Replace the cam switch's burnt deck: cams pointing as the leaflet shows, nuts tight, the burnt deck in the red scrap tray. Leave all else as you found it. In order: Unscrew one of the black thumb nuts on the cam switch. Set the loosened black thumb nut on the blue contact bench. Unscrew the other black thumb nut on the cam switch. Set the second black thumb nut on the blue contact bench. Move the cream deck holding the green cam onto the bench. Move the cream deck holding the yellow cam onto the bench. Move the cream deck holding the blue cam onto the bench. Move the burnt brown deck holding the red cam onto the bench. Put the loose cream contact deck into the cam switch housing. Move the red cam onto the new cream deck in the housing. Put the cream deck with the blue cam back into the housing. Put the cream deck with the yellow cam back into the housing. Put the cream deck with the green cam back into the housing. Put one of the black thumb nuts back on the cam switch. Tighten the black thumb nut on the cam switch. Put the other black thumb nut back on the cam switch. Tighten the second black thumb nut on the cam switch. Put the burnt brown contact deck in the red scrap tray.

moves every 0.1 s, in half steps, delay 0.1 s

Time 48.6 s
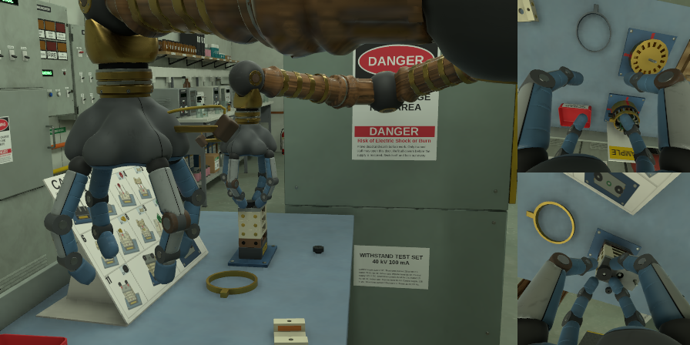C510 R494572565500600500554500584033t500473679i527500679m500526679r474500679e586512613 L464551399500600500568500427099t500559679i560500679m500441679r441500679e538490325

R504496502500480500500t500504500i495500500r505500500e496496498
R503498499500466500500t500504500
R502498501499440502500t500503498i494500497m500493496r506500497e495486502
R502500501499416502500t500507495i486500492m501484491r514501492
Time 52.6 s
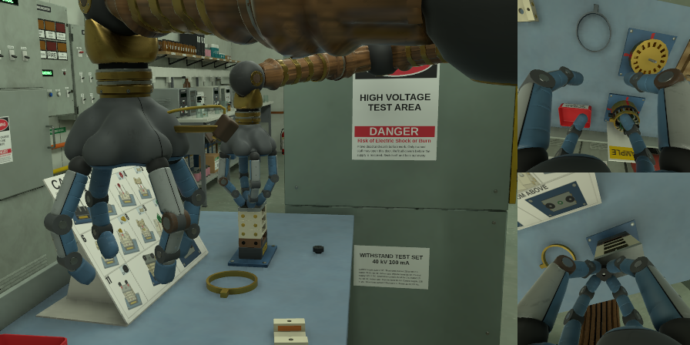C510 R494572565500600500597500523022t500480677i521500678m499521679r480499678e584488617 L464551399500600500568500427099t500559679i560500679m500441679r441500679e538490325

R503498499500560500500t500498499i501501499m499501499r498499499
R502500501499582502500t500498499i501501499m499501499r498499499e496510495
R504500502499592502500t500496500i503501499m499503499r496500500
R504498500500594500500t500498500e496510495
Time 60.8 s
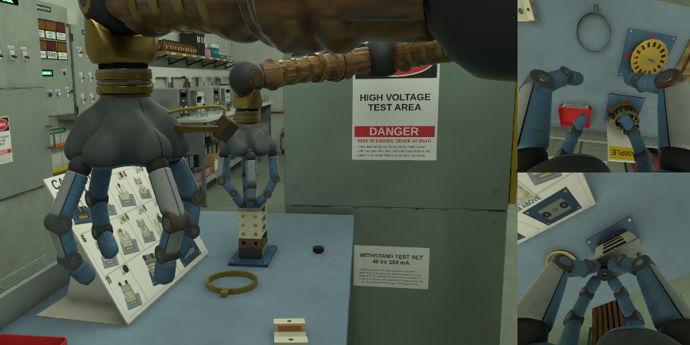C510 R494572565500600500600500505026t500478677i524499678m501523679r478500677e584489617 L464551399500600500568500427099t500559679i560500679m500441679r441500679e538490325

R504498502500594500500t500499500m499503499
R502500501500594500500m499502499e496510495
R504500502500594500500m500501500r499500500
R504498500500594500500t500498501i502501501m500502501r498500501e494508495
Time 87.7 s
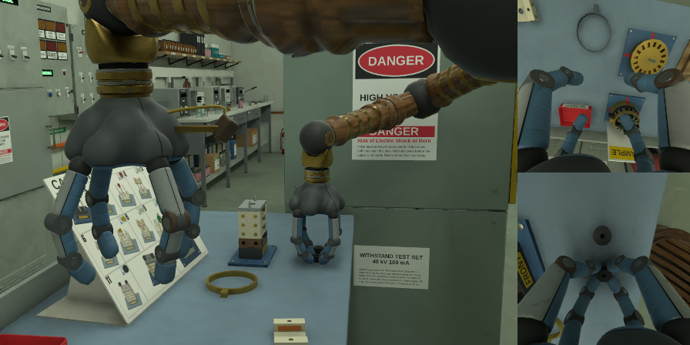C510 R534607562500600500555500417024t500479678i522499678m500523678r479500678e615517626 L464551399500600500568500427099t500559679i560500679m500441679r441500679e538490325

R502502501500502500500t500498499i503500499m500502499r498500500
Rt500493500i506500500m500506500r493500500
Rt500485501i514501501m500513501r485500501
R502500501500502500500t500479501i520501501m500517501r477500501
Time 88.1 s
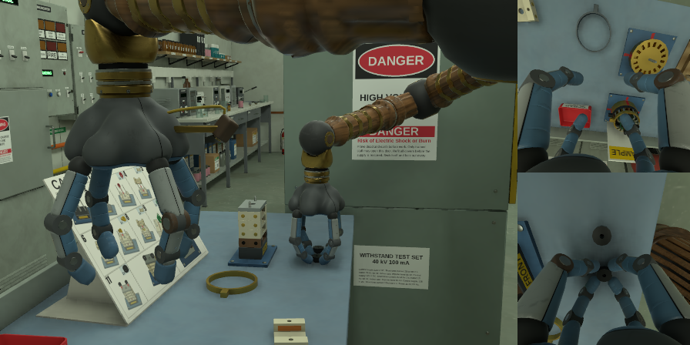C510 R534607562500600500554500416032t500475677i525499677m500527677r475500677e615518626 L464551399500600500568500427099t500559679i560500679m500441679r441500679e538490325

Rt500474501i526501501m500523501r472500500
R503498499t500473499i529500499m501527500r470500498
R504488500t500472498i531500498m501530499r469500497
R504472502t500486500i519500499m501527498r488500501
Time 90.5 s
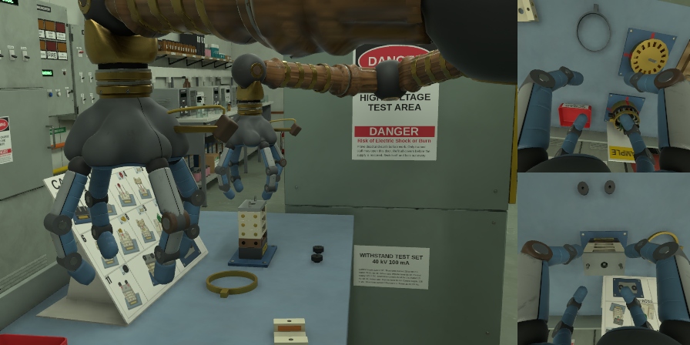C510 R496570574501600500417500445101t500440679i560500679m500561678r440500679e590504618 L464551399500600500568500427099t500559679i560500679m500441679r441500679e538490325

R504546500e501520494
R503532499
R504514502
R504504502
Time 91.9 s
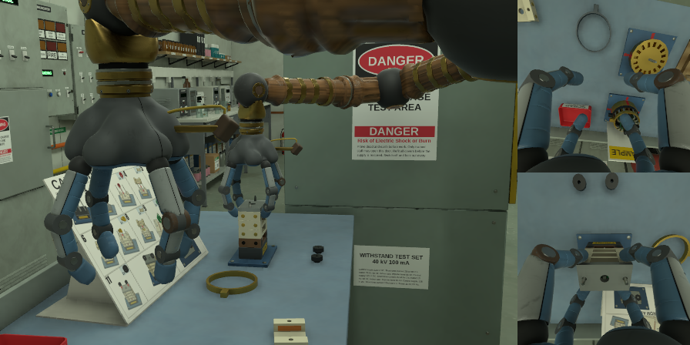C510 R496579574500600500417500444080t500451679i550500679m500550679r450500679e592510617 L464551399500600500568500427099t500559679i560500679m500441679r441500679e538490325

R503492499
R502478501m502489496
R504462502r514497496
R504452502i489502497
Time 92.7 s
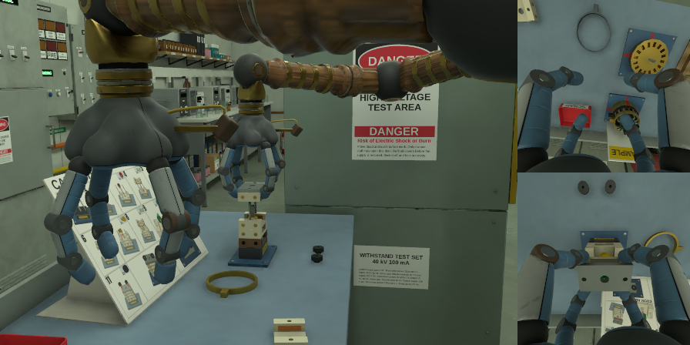C510 R496567574500600500417500444076t500452678i547499678m499548678r452501679e591504619 L464551399500600500568500427099t500559679i560500679m500441679r441500679e538490325

R515456550
R523482582i489503497m503490497r514495496
R527510601e545502526
R527530604e544506523
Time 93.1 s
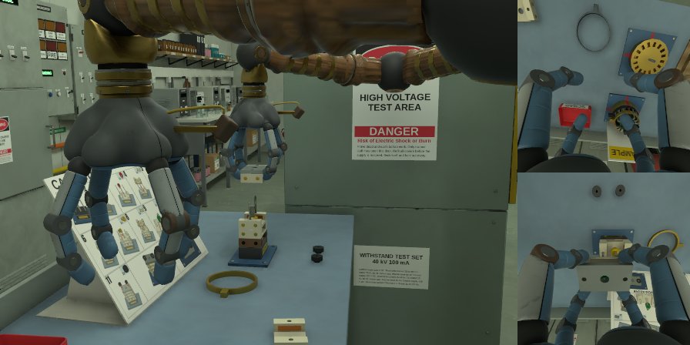C510 R498558584500600500417500444076t500452678i547499678m499548678r452501679e596499623 L464551398500600500568500427099t500559679i560500679m500441679r441500679e538490325

R524552593
R521572578
R516586560i489504496m504490497r514494495
R514596543e516544495
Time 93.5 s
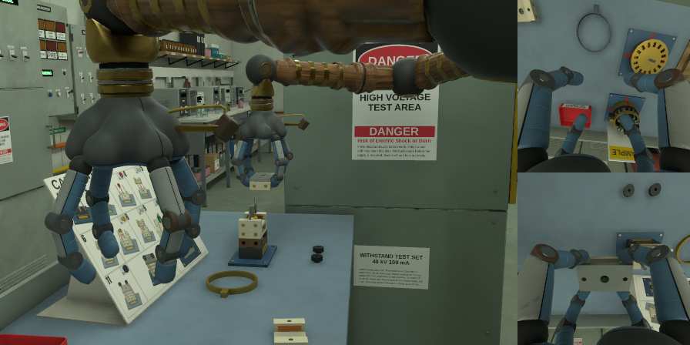C510 R503569605500600499417500444076t500452678i547499678m499548678r452501679e606504627 L464551399500600500568500427099t500559679i560500679m500441679r441500679e538490325

R511602531e507544490
R507606517e501548485
R505594507e495544484
R502572501
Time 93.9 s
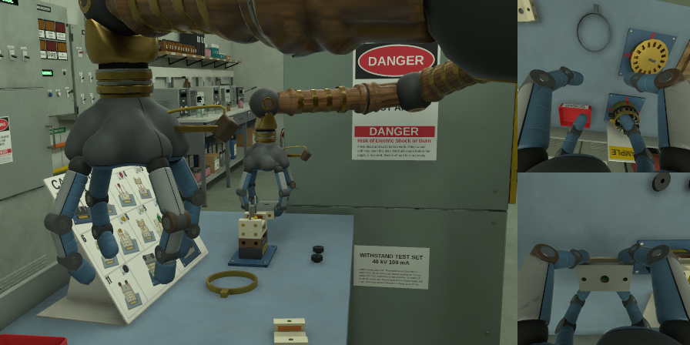C510 R505592612501600499417500444076t500452678i548499678m499548678r452500678e609514625 L464551399500600500568500427099t500559679i560500679m500441679r441500679e538490325

R501550498
R503534499i489505497m505490497r514493496
R503520499
hold
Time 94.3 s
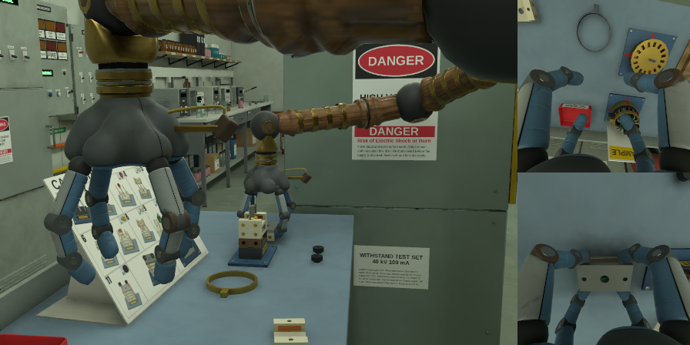C510 R505605612500600500417500444076t500452678i548499678m499548678r452500678e609520623 L464551399500600500568500427099t500559679i560500679m500441679r441500679e538490325

hold
hold
hold
R504500502500502500500t500507498i491504498m504492498r510496497
Rt500502499i497501499m501497499r504498499
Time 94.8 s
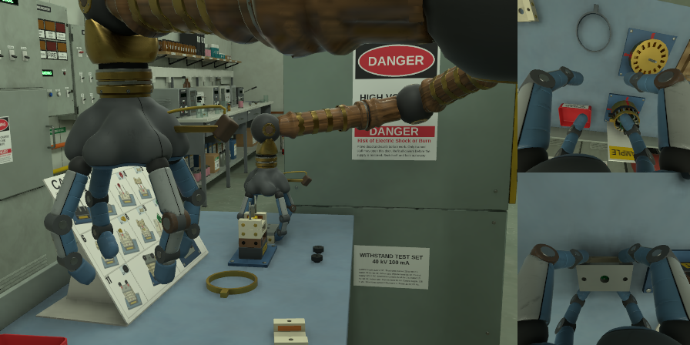C510 R505606612500600500417500444076t500452678i548499678m499548678r452500678e609521623 L464551399500600500568500427099t500559679i560500679m500441679r441500679e538490325

R502500501500502500500t500499500i501500500m500501500r499500500
R502498501t500499500i501500500m500501500
R502488501t500498500i502501500m500502500r498499500
R502472501t500498500i502501500m500502500r498499500
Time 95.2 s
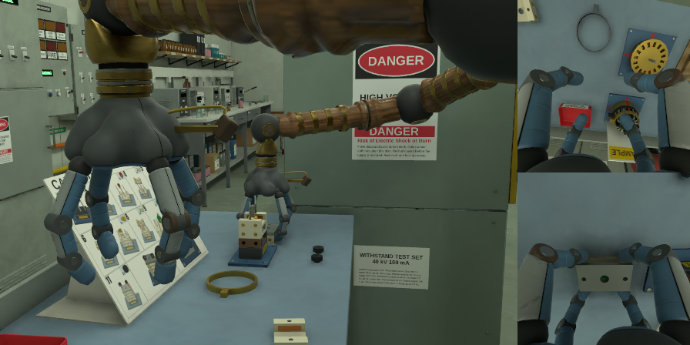C510 R505605612500600500416500445079t500451678i549499678m499549678r450501678e608521622 L464551399500600500568500427099t500559679i560500679m500441679r441500679e538490325

R503446499500498500500t500494500i506501500m501506500r494499500
R503424499t500491500i509501500m501509500r491499500e496464512
R502406496r493500500e493452514
R501398494m500504500e489448512
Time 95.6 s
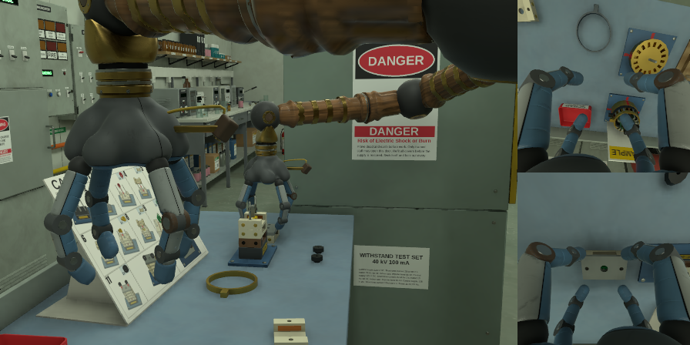C510 R505595612500600501417500445091t500444678i555500678m499555678r444500679e609516625 L464551399500600500568500427099t500559679i560500679m500441679r441500679e538490325

R499396484i502500501m500502501e486450509
R497398476t500500501e482454504
R494404463e473454500
R489412447e465458493
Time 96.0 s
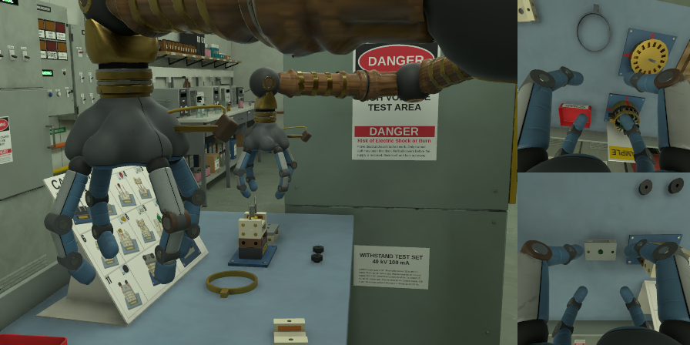C510 R504573609499600501417500445100t500440678i560500679m500560679r441500679e608505627 L464551399500600500568500427099t500559679i560500679m500441679r441500679e538490325

R484436426e458474485
R482460412e448484478
R479482401e445496472
R478498403e445506467
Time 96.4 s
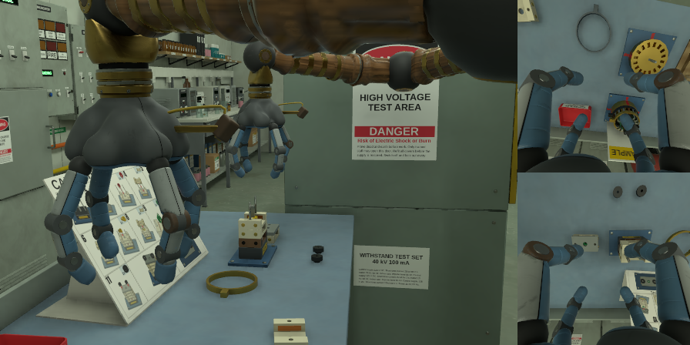C510 R501558594500600501417500445100t500440679i560500679m500560679r441500679e600498625 L464551399500600500568500427099t500559679i560500679m500441679r441500679e538490325

R482520417e453514469
R487538437
R495552466
R503558490
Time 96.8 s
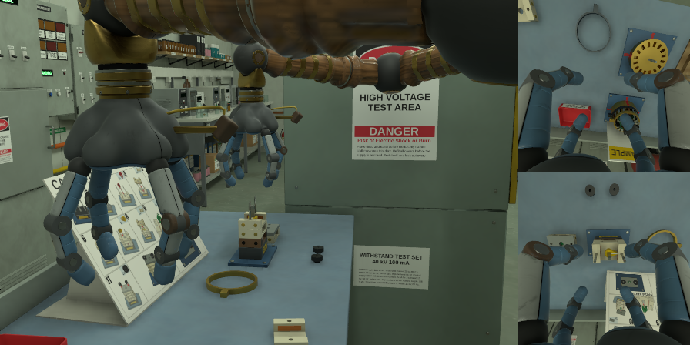C510 R496562575500600501417501445100t500440679i560500679m500560679r441500679e590501619 L464552399500600500568500427099t500559679i560500679m500441679r441500679e538490325

R504562502
R504562502e502530492
R503558499e502526492
R503554499e502526492
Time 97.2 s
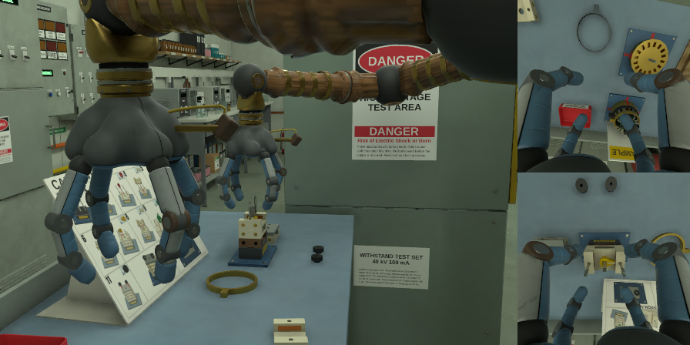C510 R496576574501600500417501445100t500440679i560500679m500560679r441500679e591508618 L464551399500600500568500427099t500559679i560500679m500441679r441500679e538490325

R504542502
R504528502
R504512502
R504502502
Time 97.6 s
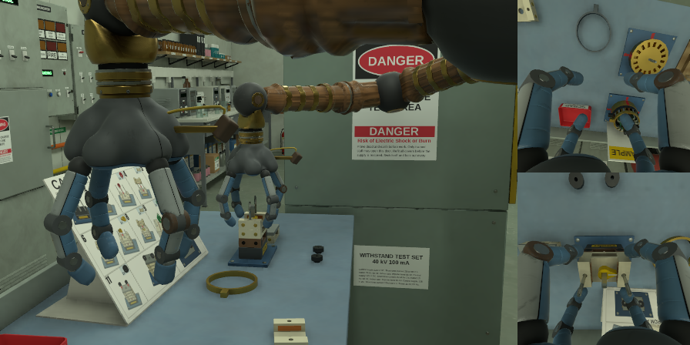C510 R496585574500600500417501445100t500440679i560500679m500560679r441500679e591513616 L464551399500600500568500427099t500559679i560500679m500441679r441500679e538490325

hold
hold
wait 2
R502496501
hold
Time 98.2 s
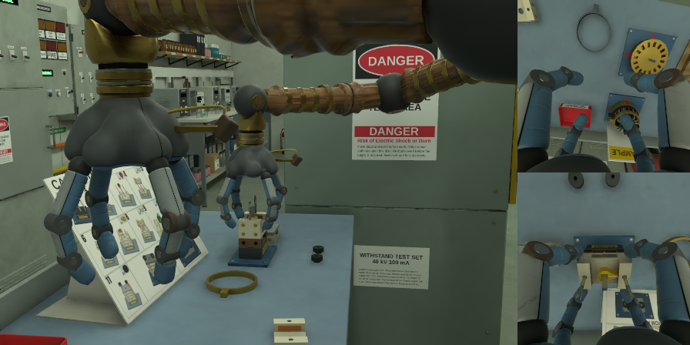C510 R496586574500600500417500445100t500440679i560500679m500560679r441500679e592513616 L464551399500600500568500427099t500559679i560500679m500441679r441500679e538490325

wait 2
Rt500506500i494500500m500494500r505500500
Rt500512500i488500500m500489500r511500500
Rt500513500i487500500m500488500r512500500
Rt500511500i488500500m500488500r512500500
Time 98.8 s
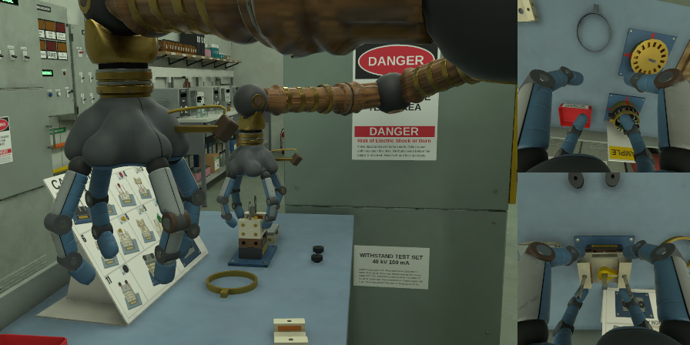C510 R496585574500600500417500445089t500446679i555500679m500555679r445500679e592513616 L464551399500600500568500427099t500559679i560500679m500441679r441500679e538490325

Rt500502500i498500500m500499500r501500500
Rt500504498i494500498m501494498r506499498
Rt500508497i488501496m501489496r512499496
Rt500512496i484501495m501484495r516498495
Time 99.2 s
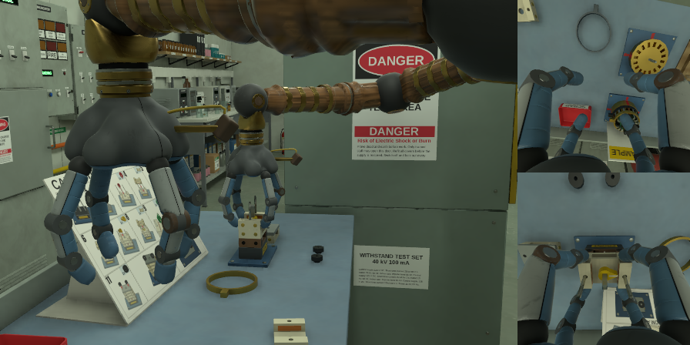C510 R496585574500600500417500445078t500452679i548499679m499549679r450501679e592513616 L464551399500600500568500427099t500559679i560500679m500441679r441500679e538490325

R503492499t500511496
R503478499i486502495
R502462501i487502495
R502452501
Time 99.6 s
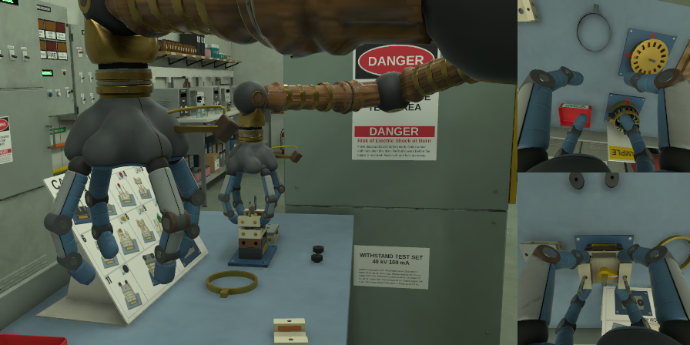C510 R496583574500600500417500445075t500454679i546499679m498548679r451501679e591512617 L464551399500600500568500427099t500559679i560500679m500441679r441500679e538490325

R502446501i488503496m503487496r515497496
R502444501e491466504
R502444501
R502444501
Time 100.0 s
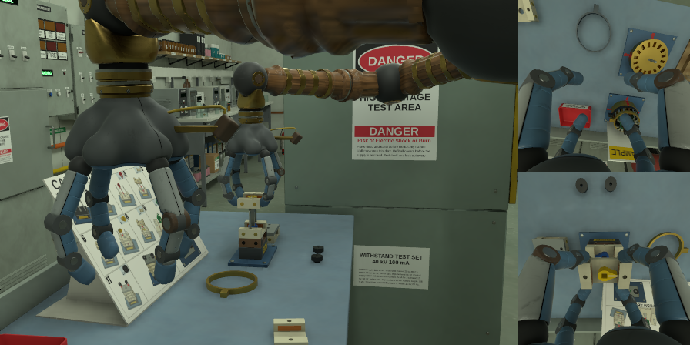C510 R496571574500600501417500445075t500454679i547499678m499548679r451501679e591507618 L464551399500600500568500427099t500559679i560500679m500441679r441500679e538490325

R505442507i487504496r514496496
R510442521
R517454549
R527476584r515495495e540484527
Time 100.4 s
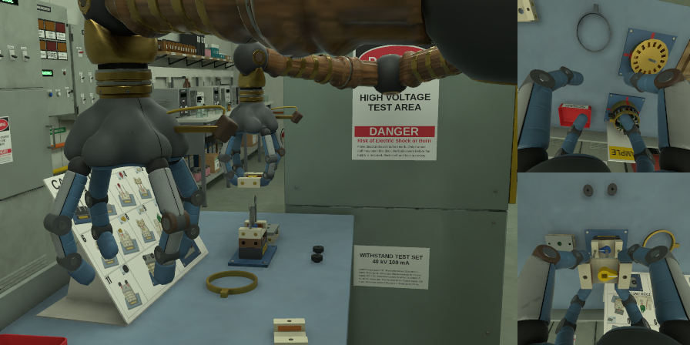C510 R497559577500600501417500444075t500454678i546499678m498548679r451501679e591501620 L464551399500600500568500427099t500559679i560500679m500441679r441500679e538490325

R534498605e552492531
R534506612e551496528
R535512608e551504524
R533518607e548506520
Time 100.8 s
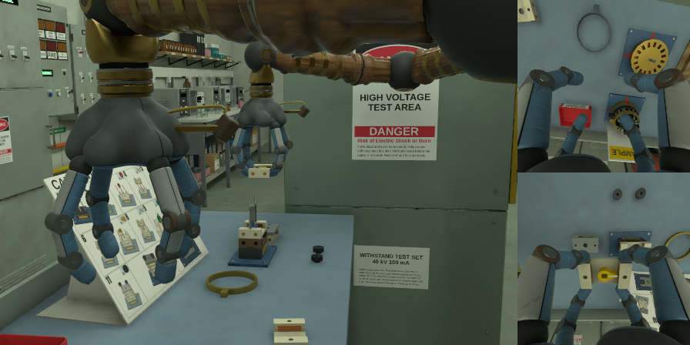C510 R503559599500600500417500444075t500454678i546499678m498548679r451501678e602499626 L464551399500600500568500427099t500559679i560500679m500441679r441500679e538490325

R532528604e545510517
R533536602t500509497i488505496r515494495e538514513
R531546597e534518508
R530560590e527524505
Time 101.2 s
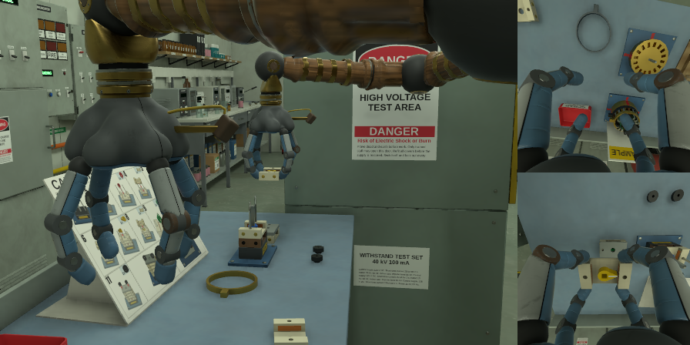C510 R510566622500600500417500444075t500453678i547499678m498548679r451501678e613501631 L464551399500600500568500427099t500559679i560500679m500441679r441500679e538490325

R525574578e519532498
R521588565m504486495e514540494
R515598546e504544488
R510604528e497548485
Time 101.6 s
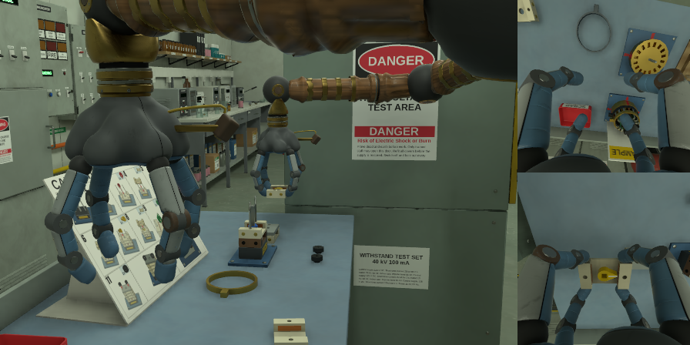C510 R515584638500600499417500444075t500453679i547499678m498548678r451501678e619507631 L464551399500600500568500427099t500559679i560500679m500441679r441500679e538490325

R506594514e493544483
R504576502i488505496m505487496r515494495e490538484
R502552496e490524488
R502534496e491518491
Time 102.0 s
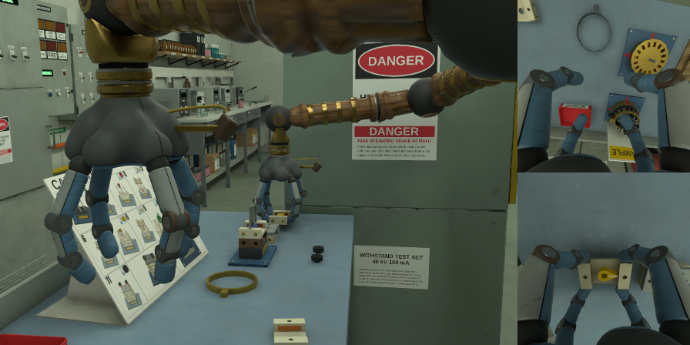C510 R516603641501600500417500445075t500453679i547499678m498548678r451501678e618517628 L464551399500600500568500427099t500559679i560500679m500441679r441500679e538490325

R501516498
R501506498
hold
Rm505487496r514493495
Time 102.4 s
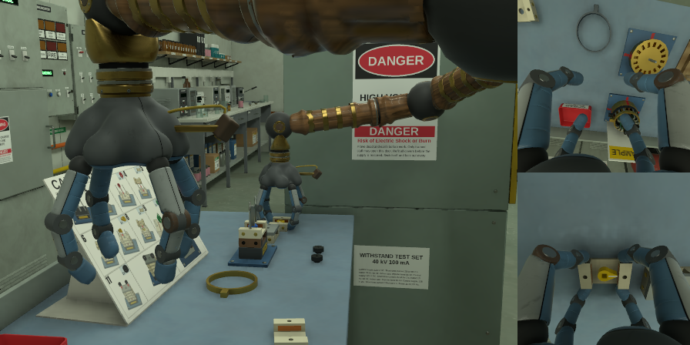C510 R515606641500600500417500445075t500453679i547499678m498548678r451501678e618519627 L464551399500600500568500427099t500559679i560500679m500441679r441500679e538490325

hold
Rt500505498i494503498m503493498r507496498
Rt500501500i499500500m500500501r501500500
Rt500499500i501500500m500501500r499500500
R502500501500502500500t500499500i502500500m500502500r499500500
R502494501t500498500i502501500r498500500
R503480499t500497500i503501500m501503500r498499500
R503454499t500490500i510501500m501508500r491499500
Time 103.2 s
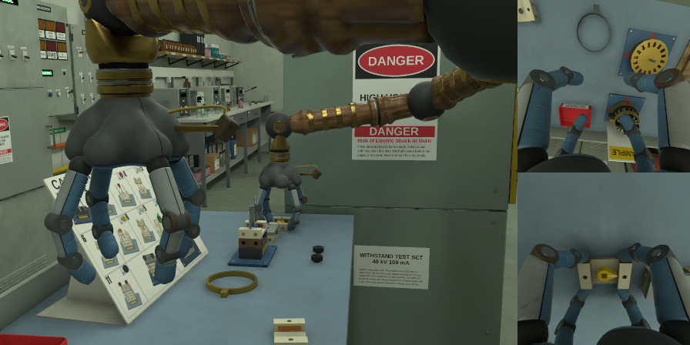C510 R515606641500600501416501445080t500451679i549499679m498550679r449501678e618519627 L464551399500600500568500427099t500559679i560500679m500441679r441500679e538490325

R503424499499498502500t500490500i510501500m502509500r491499500
R502402496r494499500e501452516
R499392488t500498500e492442516
R494390477
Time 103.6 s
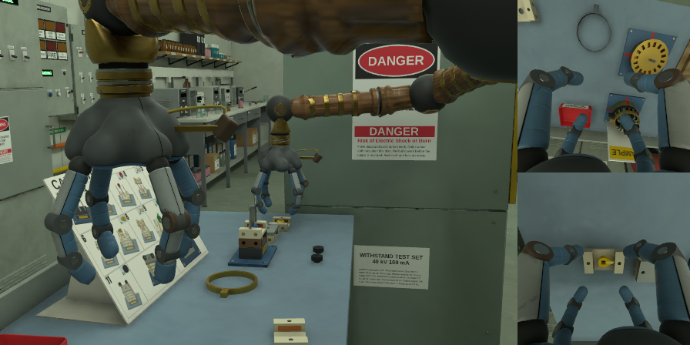C510 R515591640499600501417500445098t500440679i559500679m500558679r440500679e620512630 L464551399500600500568500427099t500559679i560500679m500441679r441500679e538490325

R491394461
R485404445
R481416427e463460497
R478434412e459468492
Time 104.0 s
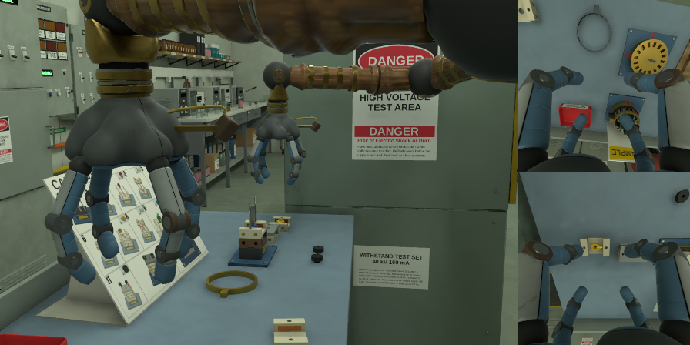C510 R513568632499600501417499445100t500440679i560500679m500560679r440500679e618502632 L464551399500600500568500427099t500559679i560500679m500441679r441500679e538490325

R473454400e451480486
R471474395e443494480
R471488391e439500475
R471496391e438502472
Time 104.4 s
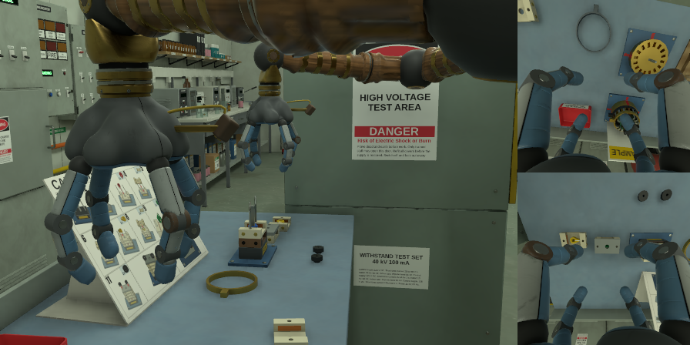C510 R507558612499600501417500445100t500440679i560500679m500560679r440500679e610497630 L464551399500600500568500427099t500559679i560500679m500441679r441500679e538490325

R471498391498500499500
R471500391
R472504393e436506463
R477520414
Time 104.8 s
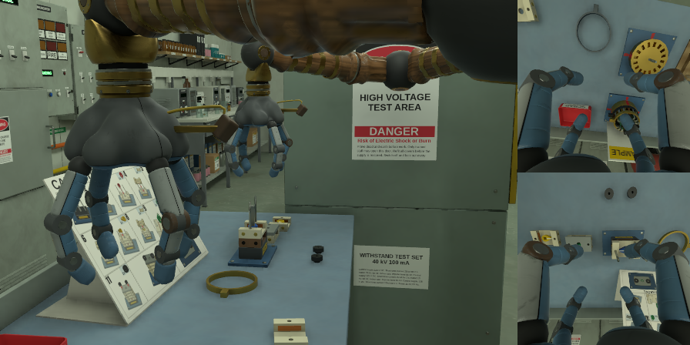C510 R500557587500600501417501445100t500440679i560500679m500560679r440500679e597499624 L464551399500600500568500427099t500559679i560500679m500441679r441500679e538490325

R487544446
R497564476
R503568495
R504568502e502532492
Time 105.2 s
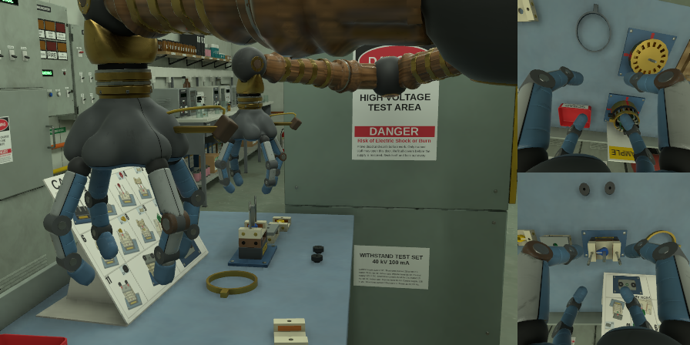C510 R496566574501600500417501445100t500440679i560500679m500560679r440500679e590503618 L464551398500600500568500427099t500559679i560500679m500441679r441500679e538490325

R504566502
R502566501
R503564499
R504554500
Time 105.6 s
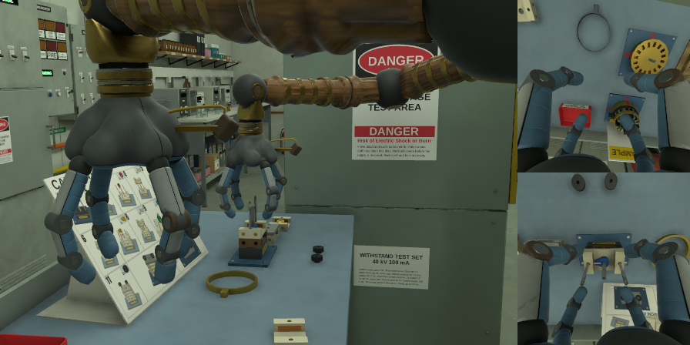C510 R496581574501600500417500445100t500440679i560500679m500560679r440500679e591511617 L464551399500600500568500427099t500559679i560500679m500441679r441500679e538490325

R504538502
R504522502
hold
hold
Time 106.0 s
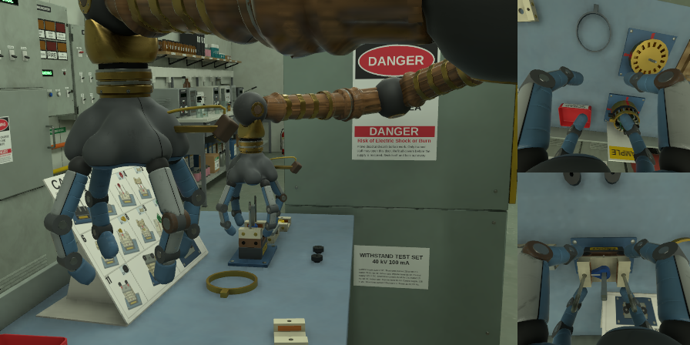C510 R496591574500600500417500445100t500440679i560500679m500560679r440500679e592516615 L464551399500600500568500427099t500559679i560500679m500441679r441500679e538490325

R502498501
hold
Rt500506500i495500500m500495500r505500500
Rt500511500i489500500m500489500r511500500
Rt500512500i488500500m500488500r511500500
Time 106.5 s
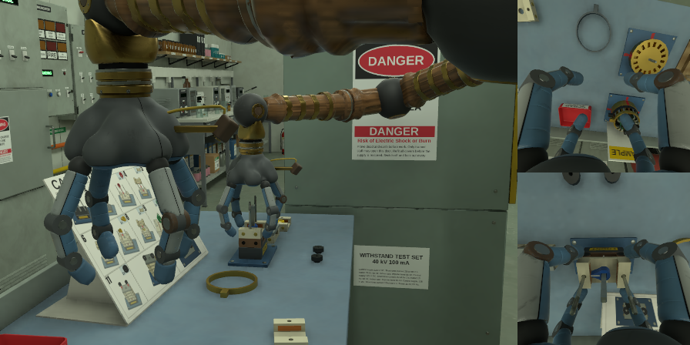C510 R496591574500600500417500445094t500444679i557500679m500557679r442500679e592516615 L464551399500600500568500427099t500559679i560500679m500441679r441500679e538490325

Rt500512500i488500500m500488500r511500500
Rt500500499i500499500m500495500r499500500
Rt500503498i496500498m501495498r505500498
Rt500507497i490501496m501490496r511499496
Rt500512497i485502495m501486495r516499495
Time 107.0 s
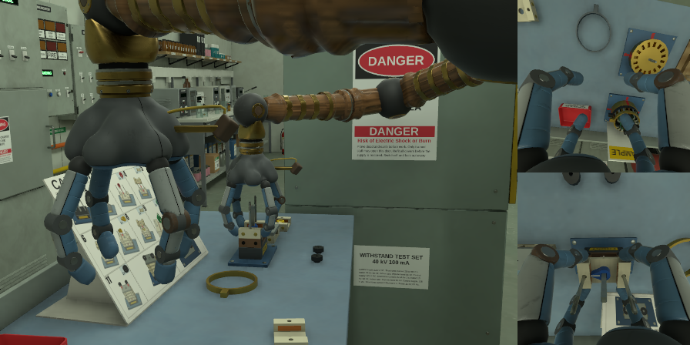C510 R496591574500600500417500445078t500451679i550499679m499549679r449500679e592516615 L464551399500600500568500427099t500559679i560500679m500441679r441500679e538490325

R504492502i486502496r514499496e494490499
R504478502r514498496
R502464501t500509497r514497496
R503454499i488503497
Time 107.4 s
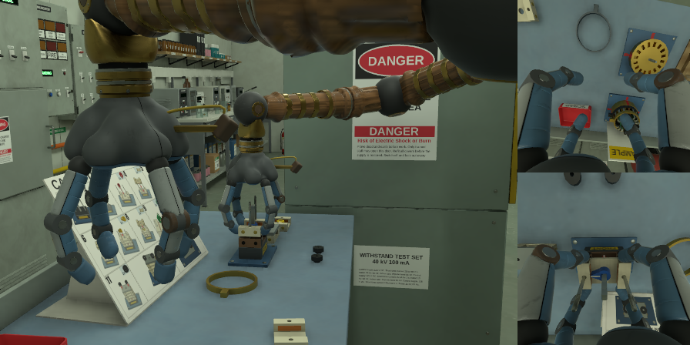C510 R496589574500600500417500445075t500453678i547499678m499548678r451501678e592514616 L464551399500600500568500427099t500559679i560500679m500441679r441500679e538490325

R503446499r513496497
R504442502
R504444502e491468504
R502446501
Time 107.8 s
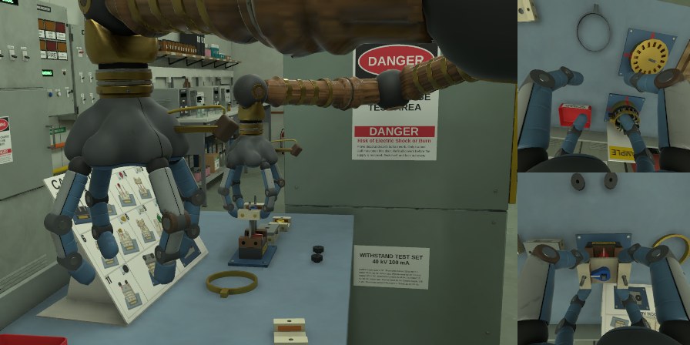C510 R496578574500600500417500445075t500453678i547499678m499548678r451501678e591510617 L464551399500600500568500427099t500559679i560500679m500441679r441500679e538490325

R502446501
R503446499
R508444506i488504496m503487496r514495496
R515442514e503468511
